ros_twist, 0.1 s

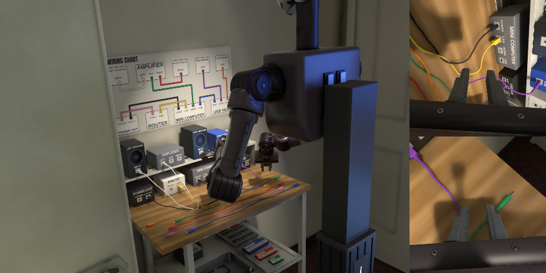R 481 -215 917, 40 -35 -85, -66 -75 0, 25. L 468 85 1005, 65 -23 -73, 65 -32 68, 25. Base. Camera -699 907 1565, 81 -53 -27, -56 -82 -7

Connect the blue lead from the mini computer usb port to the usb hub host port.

right_twist: {linear: {x: -0.103, y: -0.002, z: 0.001}, angular: {x: 0.01, y: 0.00, z: -0.50}}
right_gripper: {position: 0.025}
left_twist: {linear: {x: -0.090, y: 0.130, z: -0.046}, angular: {x: 0.38, y: 0.43, z: 0.38}}
left_gripper: {position: 0.025}
cmd_vel: {linear: {x: 0.000, y: 0.000}, angular: {z: 0.00}}
